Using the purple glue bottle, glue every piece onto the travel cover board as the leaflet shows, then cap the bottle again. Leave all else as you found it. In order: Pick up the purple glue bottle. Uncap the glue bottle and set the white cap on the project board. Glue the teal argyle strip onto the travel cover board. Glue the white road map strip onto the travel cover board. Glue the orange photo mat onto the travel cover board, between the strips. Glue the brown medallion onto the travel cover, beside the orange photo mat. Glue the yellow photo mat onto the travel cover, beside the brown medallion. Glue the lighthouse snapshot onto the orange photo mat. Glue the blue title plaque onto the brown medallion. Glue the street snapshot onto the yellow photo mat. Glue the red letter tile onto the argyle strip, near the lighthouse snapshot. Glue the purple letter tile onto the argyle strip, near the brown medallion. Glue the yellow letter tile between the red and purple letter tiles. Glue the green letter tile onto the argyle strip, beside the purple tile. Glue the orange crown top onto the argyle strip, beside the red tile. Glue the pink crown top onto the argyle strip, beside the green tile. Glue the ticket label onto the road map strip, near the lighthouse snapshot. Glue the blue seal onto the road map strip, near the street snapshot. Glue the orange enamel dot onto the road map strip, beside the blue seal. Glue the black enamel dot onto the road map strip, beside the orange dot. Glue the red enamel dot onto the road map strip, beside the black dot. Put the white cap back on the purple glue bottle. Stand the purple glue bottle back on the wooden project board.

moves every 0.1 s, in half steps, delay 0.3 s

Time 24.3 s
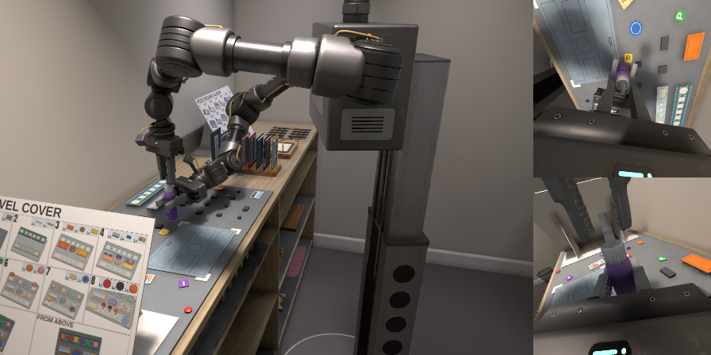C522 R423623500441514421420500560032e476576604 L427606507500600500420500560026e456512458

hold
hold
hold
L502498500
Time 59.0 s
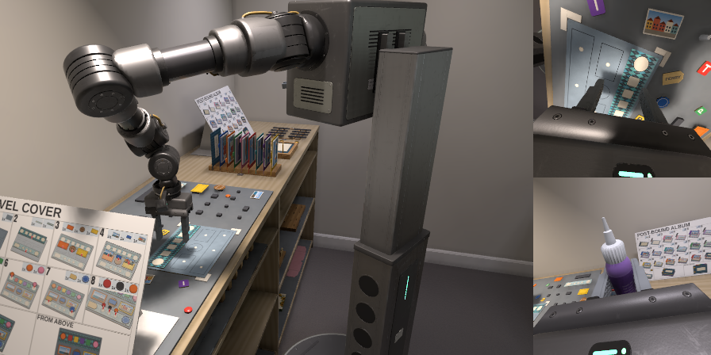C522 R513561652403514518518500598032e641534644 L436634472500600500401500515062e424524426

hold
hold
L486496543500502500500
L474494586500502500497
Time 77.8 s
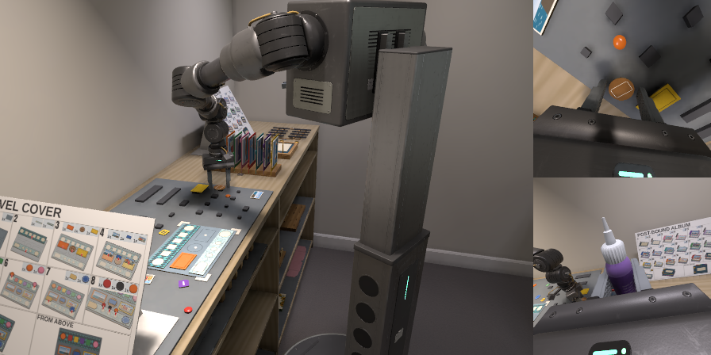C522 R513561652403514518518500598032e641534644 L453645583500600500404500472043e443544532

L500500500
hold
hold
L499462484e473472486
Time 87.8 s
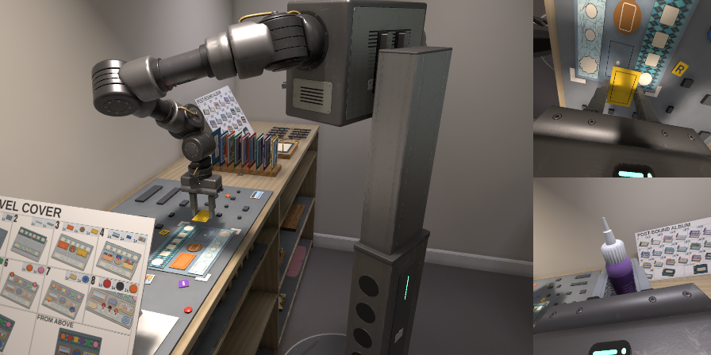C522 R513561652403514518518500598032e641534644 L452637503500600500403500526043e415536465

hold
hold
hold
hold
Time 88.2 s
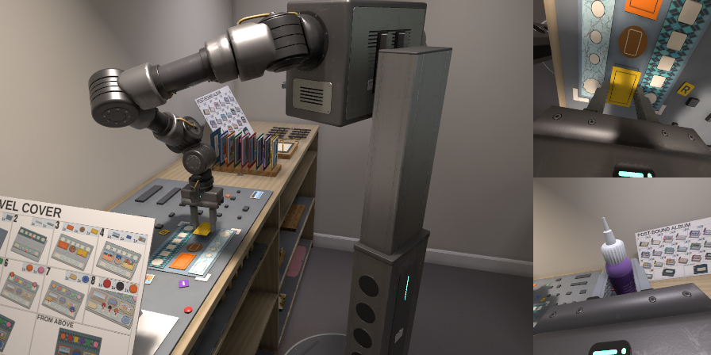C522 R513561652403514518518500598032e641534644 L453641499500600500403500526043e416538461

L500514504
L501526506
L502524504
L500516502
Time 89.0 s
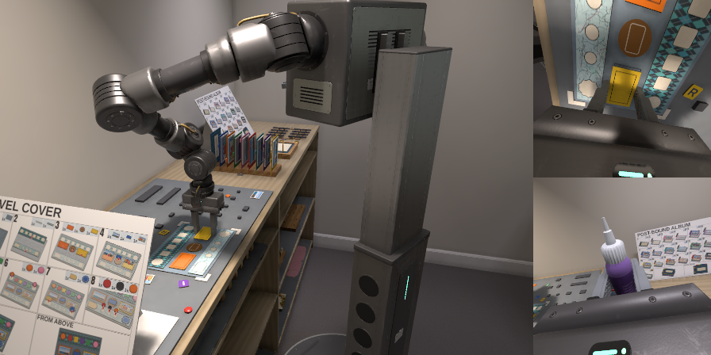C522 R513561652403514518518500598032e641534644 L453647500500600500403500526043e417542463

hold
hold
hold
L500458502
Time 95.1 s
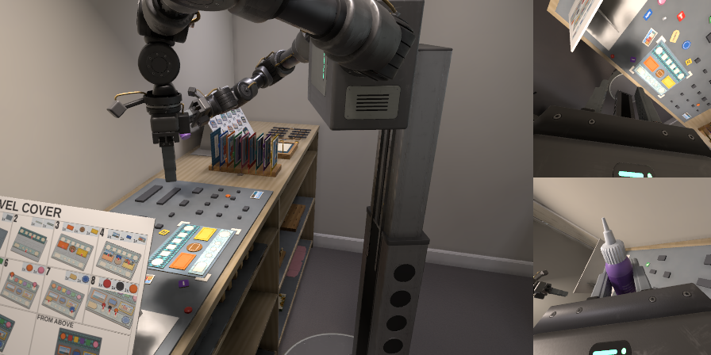C522 R422579543429523433470575559032e500550643 L451571430500600500477500597047e481481381

R508562426446518425500
R510562427450520425500
R512560427450522425500
R512562427452522424500
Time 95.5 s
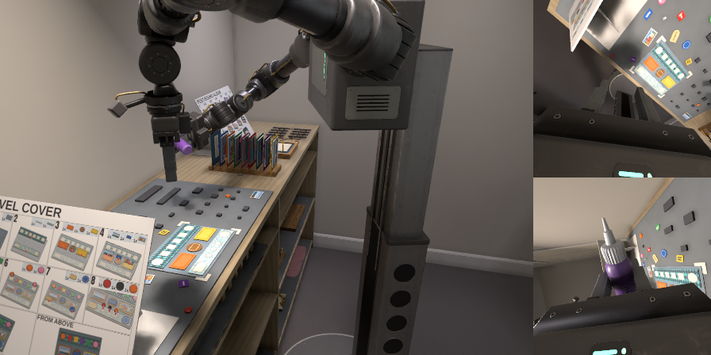C522 R424592527436530429522595521032e494560632 L451571430500600500477500597047e481481381

R512560427452524424500
R510560427456526424500
R512562427459528422500e490542431
R510560435460528424500e494536433
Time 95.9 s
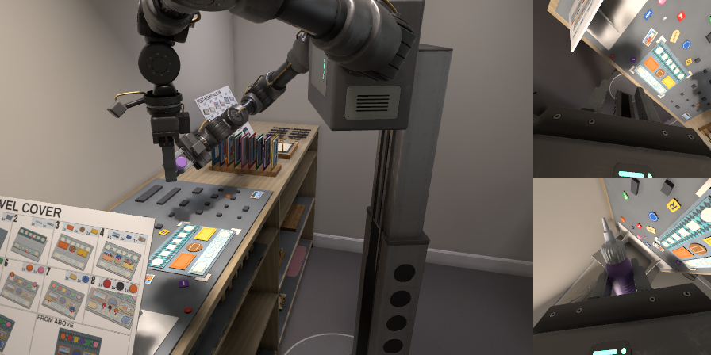C522 R426606511444538426570570482032e491571619 L451571430500600500477500597047e481481381

R511562443466526431500
R507560464479516460500
R503558484493506485500
R502538496
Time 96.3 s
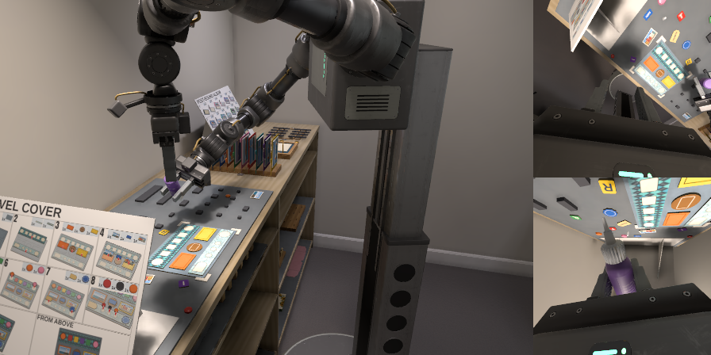C522 R429621495453545424586507450032e490580604 L451571430500600500477500597047e481481381

hold
R500500502
hold
hold
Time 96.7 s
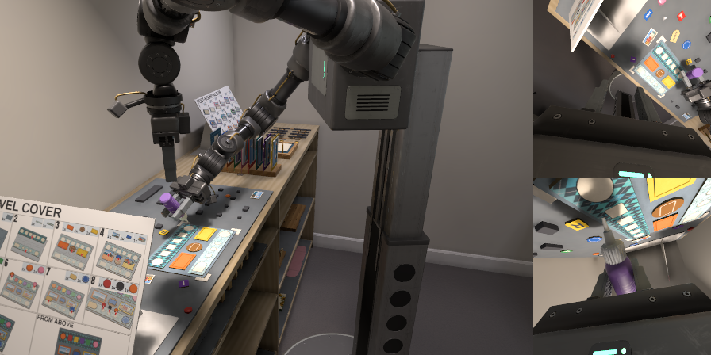C522 R429629493454545424585500448032e492583600 L451571430500600500477500597047e481481381

hold
R500508500
R500518502500500502500
R500520500
R500514500
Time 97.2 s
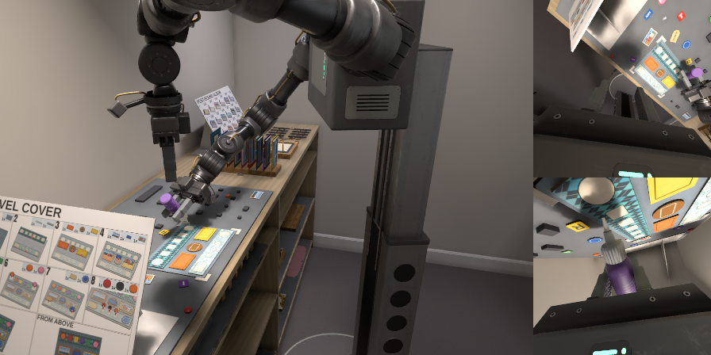C522 R429629493453546424585500448032e492584599 L451571430500600500477500597047e481481381

R500512500
R502510500
R502506500
R500500500
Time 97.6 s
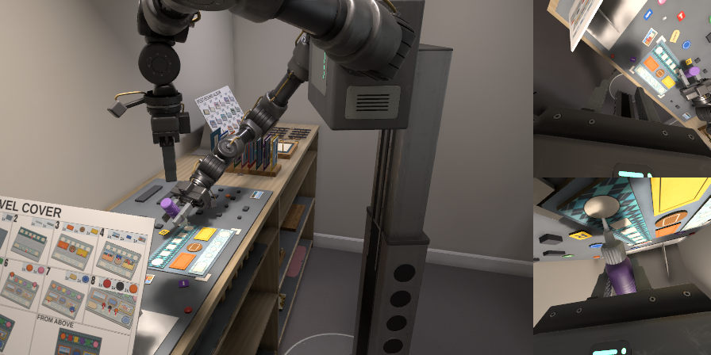C522 R429633493453545424585500448032e493585598 L451571430500600500477500597047e481481381

R500488500
R499480494
R489486463
R482496432
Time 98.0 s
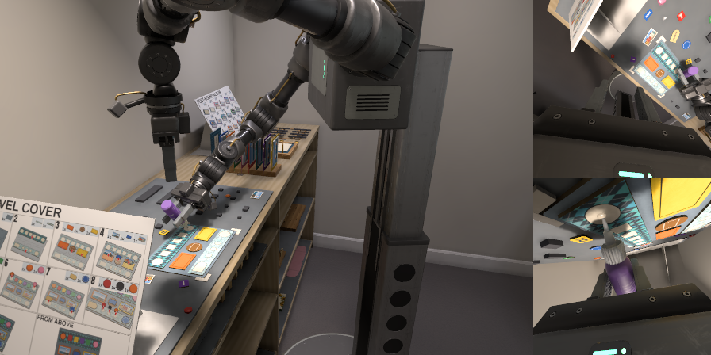C522 R429633493453545424585500448032e493585598 L451571430500600500477500597047e481481381

R487504445
R496510478
R502512500
R501510506
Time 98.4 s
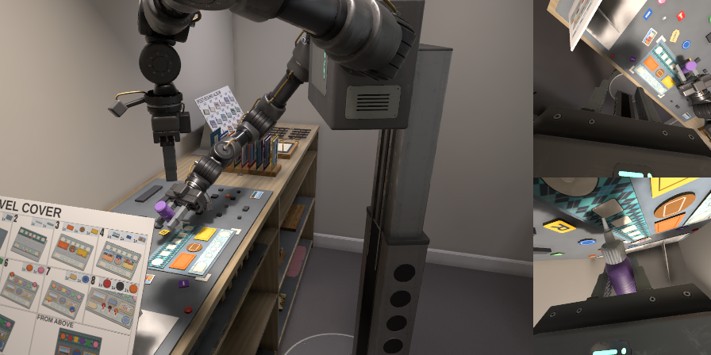C522 R426632483453545424585500448032e490586589 L451571430500600500477500597047e481481381

R502506504
R500500500
R500490498e491492507
R499480494e488490505
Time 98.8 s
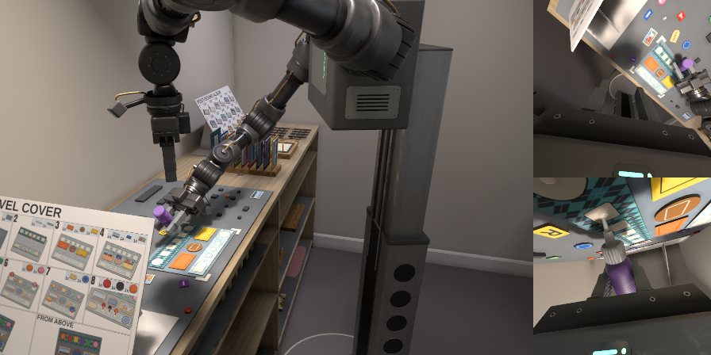C522 R426634483453545424585500448032e490586588 L452571430500600500477500597047e481481381

R493484469
R487494447
R488504457
R495510484
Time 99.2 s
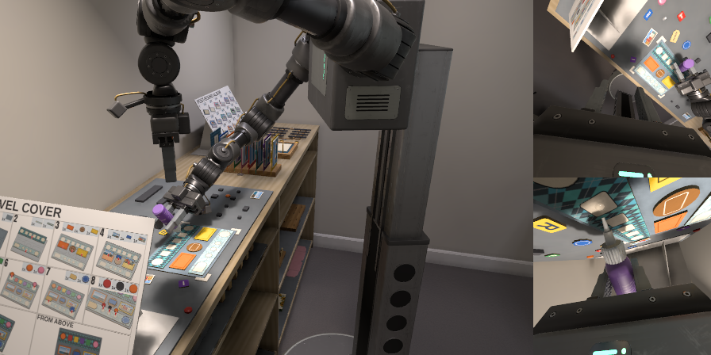C522 R426631480453545424585500448032e488585587 L451571430500600500477500597047e481481381

R500512498
R502510502
R502506502
R502500502
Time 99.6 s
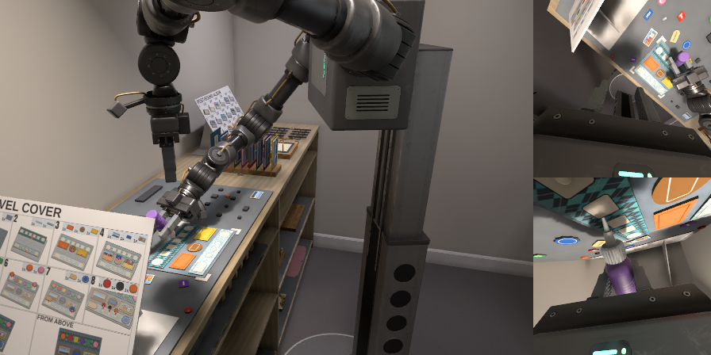C522 R424633475453545424585501448032e487586581 L451571430500600500477500597047e481481381

R500490500
R499480494
R491484467
R487496445
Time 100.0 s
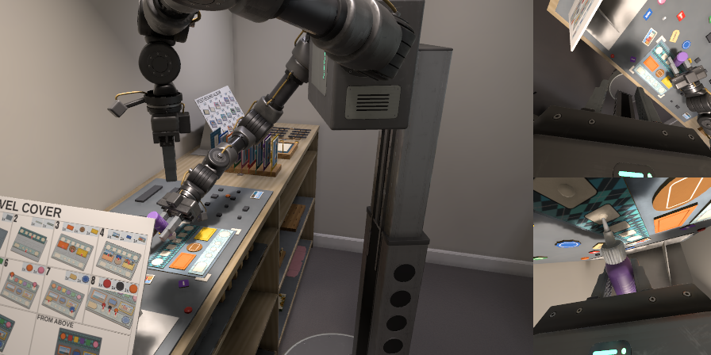C522 R424633475453545424585500448032e487586581 L451571430500600500477500597047e481481381

R490506457
R495508484
R500510500
R502510504
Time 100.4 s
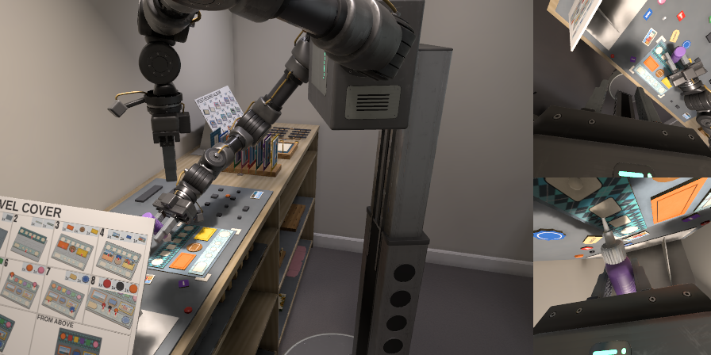C522 R422632467453545424585500448032e485585573 L451571430500600500477500597047e481481381

R502508502
R500500500
R500488498
R500480500
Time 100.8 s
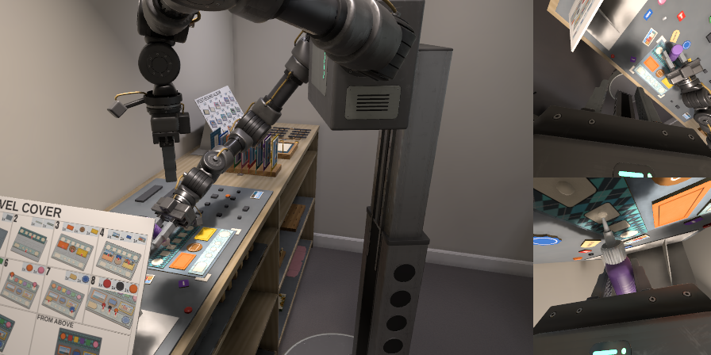C522 R422634467453545424585500448032e486586572 L451571430500600500477500597047e481481381

R500484500
hold
hold
hold
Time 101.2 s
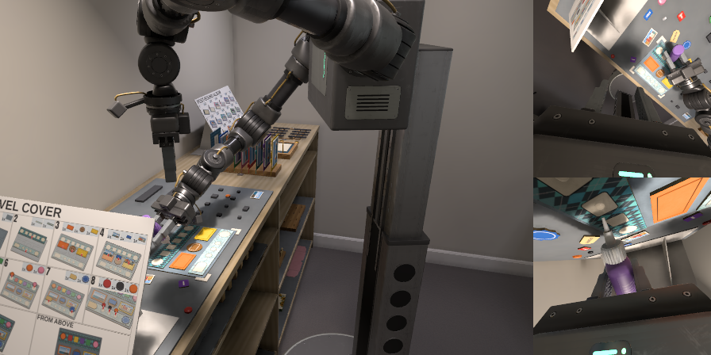C522 R422631467453545424585501448032e485585573 L451571430500600500477500597047e481481381

R493500467
R485502442
R488504453
R495510484
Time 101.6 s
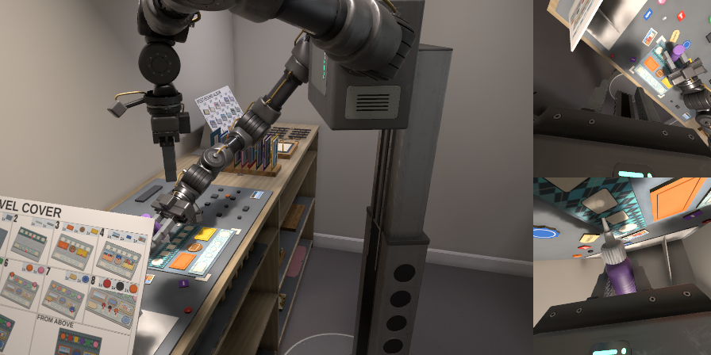C522 R421631464453545424585500448032e485585570 L451571430500600500477500597047e481481381

R500512502
R502510504
hold
hold
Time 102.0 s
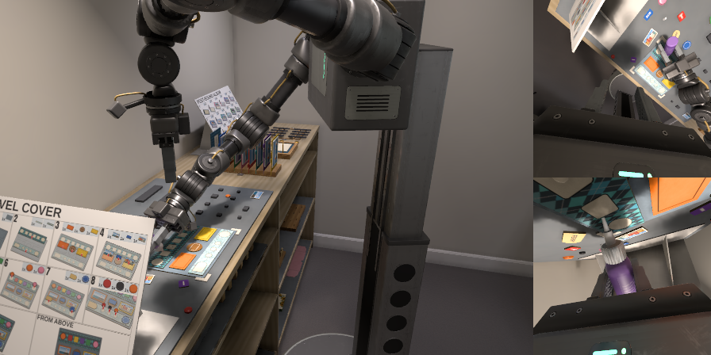C522 R420633458453545424585500448032e484584563 L451571430500600500477500597047e481481381

R500490498
R499480492e490492503
R489484463e485484465
R484494434e486478425
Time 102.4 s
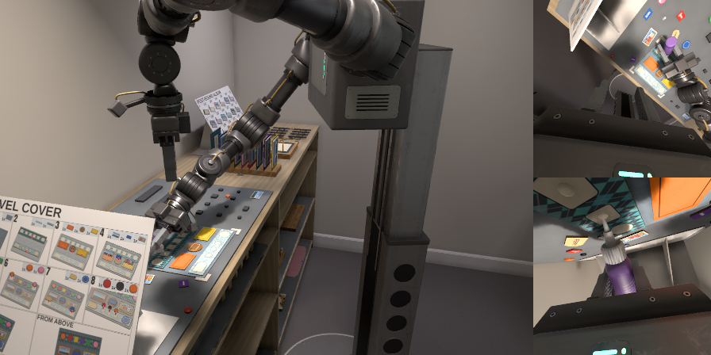C522 R420633458453545424585500448032e484584563 L451571430500600500477500597047e481481381

R489504447
R496510480
R500514500
R502512504
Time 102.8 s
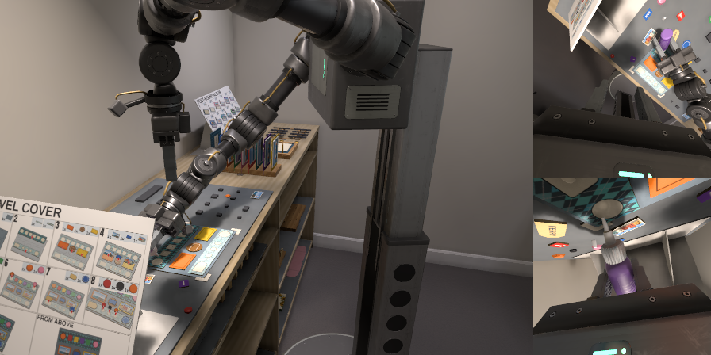C522 R417631449453545424585500448032e482581553 L451571430500600500477500597047e481481381

hold
hold
R500488498
R506480499
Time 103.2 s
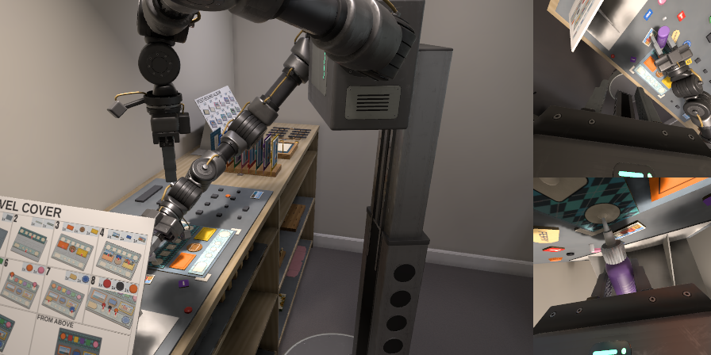C522 R417634449453545424585500448032e482581551 L451571430500600500477500597047e481481381

R532484503
R562496507
R576500509
R574500506
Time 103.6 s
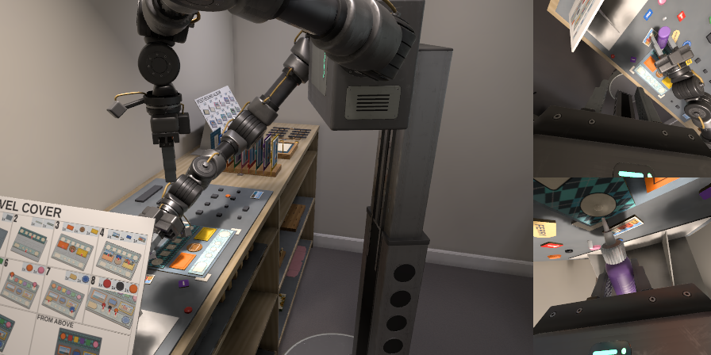C522 R420631448453545424585500448032e483582554 L451571430500600500477500597047e481481381

R548504502
R516510499
R500512498
R498512500
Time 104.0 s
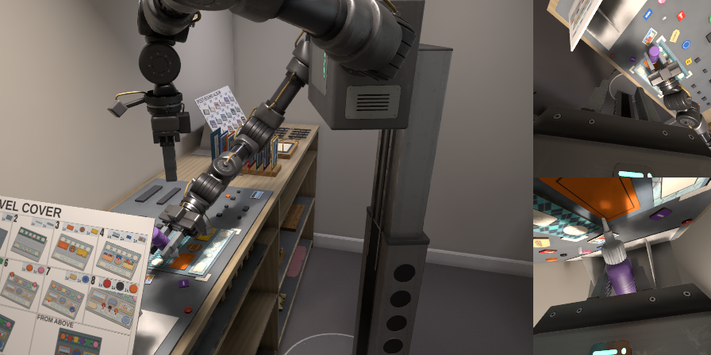C522 R434632450453545424585500447032e490588561 L452571430500600500477500597047e481481381

R500506500
hold
R502488500
R506480499
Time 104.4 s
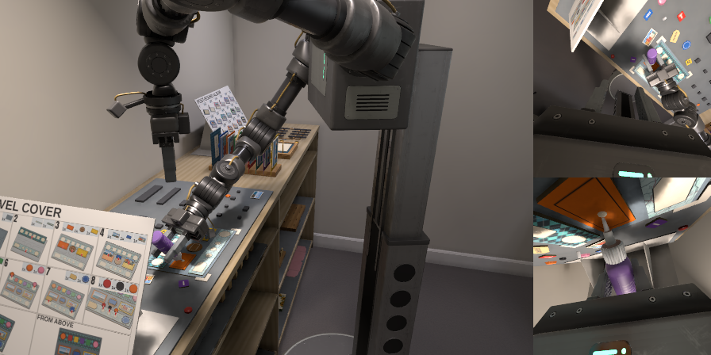C522 R434634450453545424585500448032e491589560 L451571430500600500477500597047e481481381

R523486488
R544496478e515510493
R559498471e521512488
R555500473
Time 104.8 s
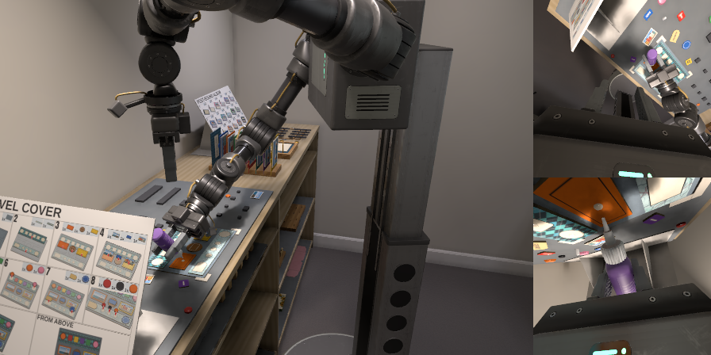C522 R436631449453545424585500448032e491589560 L451571430500600500477500597047e481481381

R536504481
R512510495
R500512500
R498512502
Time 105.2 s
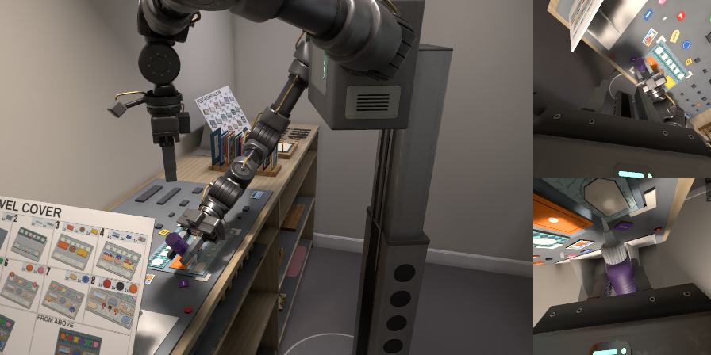C522 R446632443453545424585501447032e496591558 L452571430500600500477500597047e481481381

R500506500
R502500500
R502488500
R500480502
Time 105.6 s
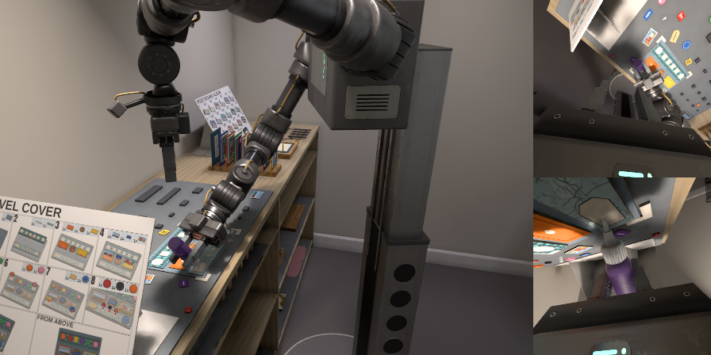C522 R446634443453545424585500448032e496592557 L451571430500600500477500597047e481481381

R500484502
R500494500
hold
hold
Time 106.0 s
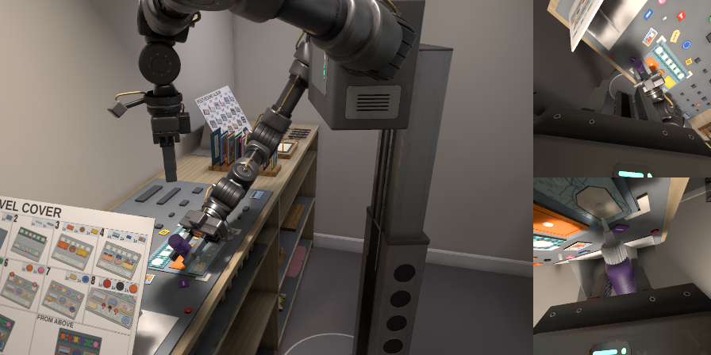C522 R446631443453545424585500448032e496591558 L451571430500600500477500597047e481481381

R508500525
R514500551
R516502566
R515500560
R509504537
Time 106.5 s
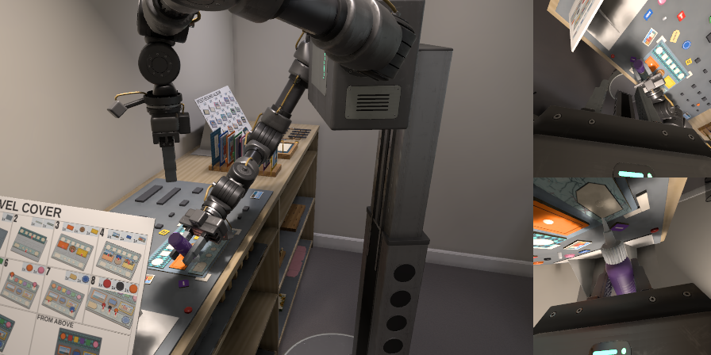C522 R447631447453545424585501448032e497593563 L451571430500600500477500597047e481481381

R503510510
R500514498e496500498
R500512498
R500506500
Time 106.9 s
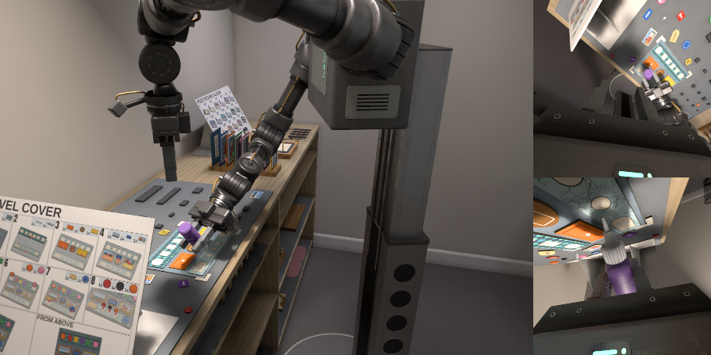C522 R450632457453545424585500448032e499594571 L451571430500600500477500597047e481481381

R500500502
R500488502
R496480504
R478484518
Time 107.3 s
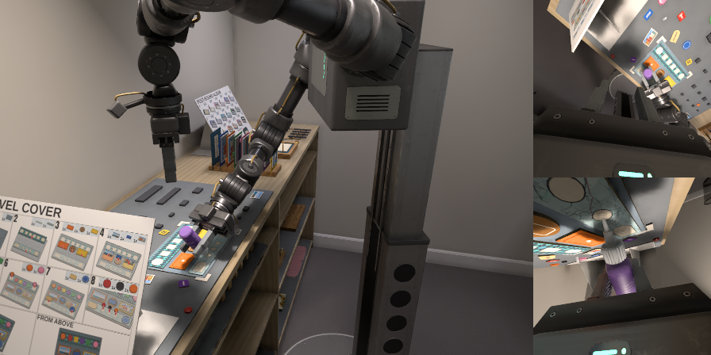C522 R450634456453545424585500448032e498594571 L451571430500600500477500597047e481481381

R459494537
R446500547
R448502548
R469506529
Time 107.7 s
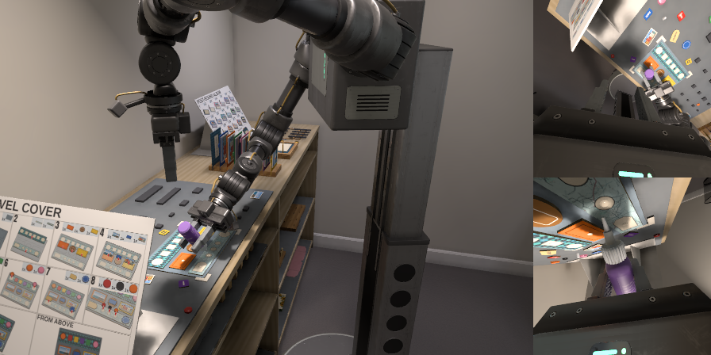C522 R447631459453545424585501447032e496592575 L452571430500600500477500597047e481481381

R491508511
R502510498
R502510498
R500508500
